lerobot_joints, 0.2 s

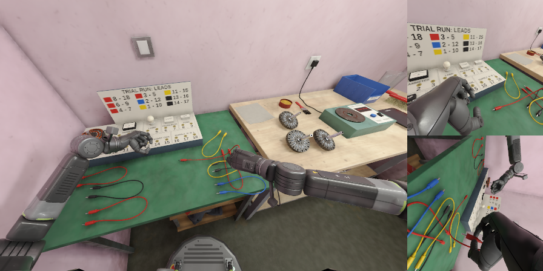R joints 60 66 -89 134 3 -34 0, 417 -143 987, 84 -4 -54, 5 100 0, 1, tips 18 34 106, 19 56 108, 6 45 63, -10 43 56, -22 42 51. L joints 13 46 -6 111 68 -62 36, 461 230 992, 2 -67 -74, -100 -3 0, 11, tips 18 -28 106, 18 -66 108, 6 -43 74, -10 -40 66, -21 -39 60. Torso joints 362. Base. Head 0 45. Camera 72 -1 1457, 70 0 -71, 0 -100 0
{"right_j1.pos": 59.7, "right_j2.pos": 65.6, "right_j3.pos": -88.9, "right_j4.pos": 134.5, "right_j5.pos": 2.8, "right_j6.pos": -34.5, "right_j7.pos": 0.5, "right_grip.pos": 1, "right_thumb_x.pos": 18.0, "right_thumb_y.pos": 34.2, "right_thumb_z.pos": 106.5, "right_index_x.pos": 18.9, "right_index_y.pos": 55.6, "right_index_z.pos": 107.9, "right_middle_x.pos": 6.3, "right_middle_y.pos": 45.4, "right_middle_z.pos": 62.8, "right_ring_x.pos": -9.8, "right_ring_y.pos": 43.1, "right_ring_z.pos": 56.0, "right_little_x.pos": -22.0, "right_little_y.pos": 41.8, "right_little_z.pos": 51.3, "left_j1.pos": 13.2, "left_j2.pos": 45.5, "left_j3.pos": -6.3, "left_j4.pos": 111.1, "left_j5.pos": 68.2, "left_j6.pos": -61.6, "left_j7.pos": 36.5, "left_grip.pos": 11, "left_thumb_x.pos": 17.5, "left_thumb_y.pos": -28.5, "left_thumb_z.pos": 106.3, "left_index_x.pos": 17.9, "left_index_y.pos": -65.6, "left_index_z.pos": 107.7, "left_middle_x.pos": 6.1, "left_middle_y.pos": -43.4, "left_middle_z.pos": 74.0, "left_ring_x.pos": -9.9, "left_ring_y.pos": -39.7, "left_ring_z.pos": 65.8, "left_little_x.pos": -21.1, "left_little_y.pos": -39.0, "left_little_z.pos": 59.6, "t1.pos": 362.0, "forward.pos": 0.0, "left.pos": 0.0, "turn_left.pos": 0.0, "pan.pos": 0.0, "tilt.pos": 44.9}

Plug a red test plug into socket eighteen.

{"right_j1.pos": 60.3, "right_j2.pos": 57.6, "right_j3.pos": -87.6, "right_j4.pos": 129.7, "right_j5.pos": 2.3, "right_j6.pos": -40.5, "right_j7.pos": 1.4, "right_grip.pos": 0, "right_thumb_x.pos": 18.2, "right_thumb_y.pos": 37.5, "right_thumb_z.pos": 105.2, "right_index_x.pos": 19.9, "right_index_y.pos": 50.6, "right_index_z.pos": 103.9, "right_middle_x.pos": 6.3, "right_middle_y.pos": 45.4, "right_middle_z.pos": 62.8, "right_ring_x.pos": -9.9, "right_ring_y.pos": 43.3, "right_ring_z.pos": 55.6, "right_little_x.pos": -21.5, "right_little_y.pos": 41.4, "right_little_z.pos": 51.4, "left_j1.pos": 13.2, "left_j2.pos": 45.5, "left_j3.pos": -6.3, "left_j4.pos": 111.0, "left_j5.pos": 68.2, "left_j6.pos": -61.6, "left_j7.pos": 36.4, "left_grip.pos": 11, "left_thumb_x.pos": 17.6, "left_thumb_y.pos": -28.3, "left_thumb_z.pos": 106.4, "left_index_x.pos": 17.9, "left_index_y.pos": -65.7, "left_index_z.pos": 107.7, "left_middle_x.pos": 6.0, "left_middle_y.pos": -43.8, "left_middle_z.pos": 74.4, "left_ring_x.pos": -9.9, "left_ring_y.pos": -39.6, "left_ring_z.pos": 65.7, "left_little_x.pos": -21.4, "left_little_y.pos": -39.0, "left_little_z.pos": 60.0, "t1.pos": 362.3, "forward.pos": 0.0, "left.pos": 0.0, "turn_left.pos": 0.0, "pan.pos": -0.1, "tilt.pos": 44.9}
